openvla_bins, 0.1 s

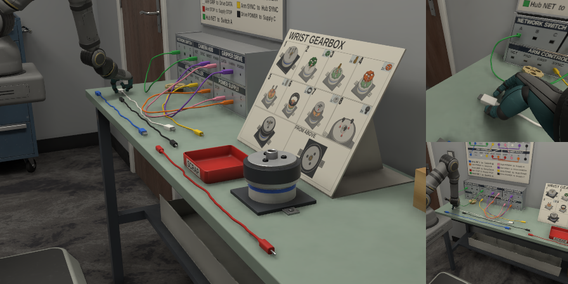R -321 -184 2024, -16 63 76, 92 -18 34, 14, tips 14 20 104, 13 58 105, 5 37 62. Base. Camera 1224, -4 -95 -30

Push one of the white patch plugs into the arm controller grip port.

128 128 128 128 128 128 46 127 128 128 128 128 128 128 128 128 128 128 128
